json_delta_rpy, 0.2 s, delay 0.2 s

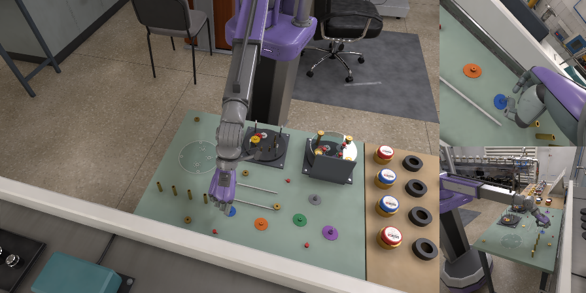R 787 306 45, 0 0 -100, 93 35 0, 1, tips 18 34 104, 19 62 104, 7 36 87, -9 32 78, -19 32 71. Base. Camera 1145 536 852, -52 -36 -77, -54 84 -4

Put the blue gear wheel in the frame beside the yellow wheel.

{"arm": {"position": {"x": -0.1, "y": 0.0, "z": -8.1}}}
